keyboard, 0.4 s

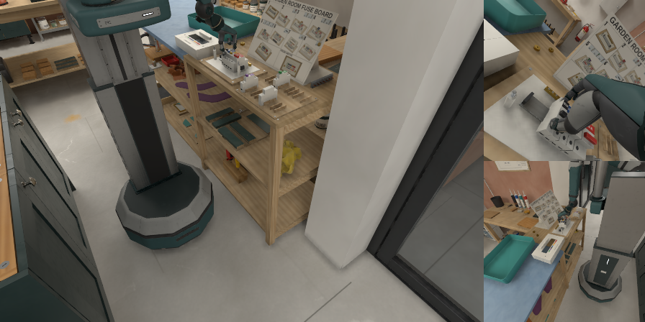R -78 546 1351, 0 100 1, 82 0 57, 25, tips 15 19 124, 15 73 125, 6 45 63. Base. Camera 1486, -2 68 73, 100 3 0

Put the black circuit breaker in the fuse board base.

> f7 x15
